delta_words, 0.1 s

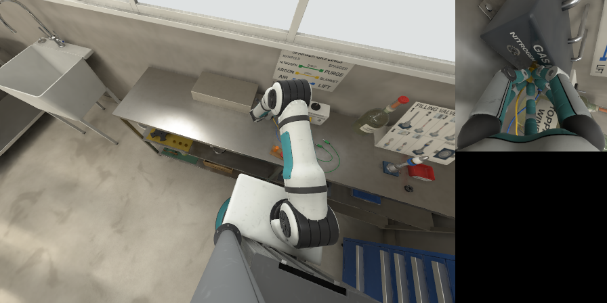R 313 843 685, 58 57 58, 80 -28 -53, 15, tips 0 -14 147, 14 -5 146, 8 12 147, -11 14 148, -17 -4 147. Base. Camera 908, 0 91 40, 100 0 0

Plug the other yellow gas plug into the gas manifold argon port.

R right 2 up 3 away 7 tipaway 1 ccw 1 close 15t500500499i500500500m500500499r510482489l524504487 B500500500
